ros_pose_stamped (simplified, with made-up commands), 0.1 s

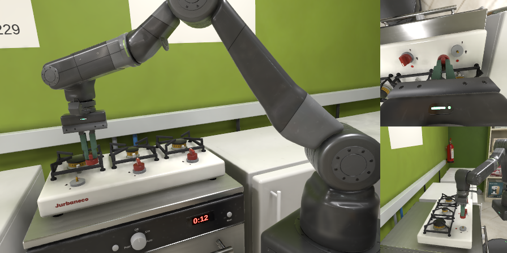R 557 381 998, -1 -1 -100, 31 95 -1, 9. Base. Camera -159 528 1215, 80 -56 -23, -58 -81 -7
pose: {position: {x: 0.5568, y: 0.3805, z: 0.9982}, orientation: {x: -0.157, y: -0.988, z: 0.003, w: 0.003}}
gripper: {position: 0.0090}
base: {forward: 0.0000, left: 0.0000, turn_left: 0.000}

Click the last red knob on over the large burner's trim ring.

pose: {position: {x: 0.5628, y: 0.4198, z: 0.9858}, orientation: {x: -0.131, y: -0.991, z: 0.001, w: 0.000}}
gripper: {position: 0.0000}
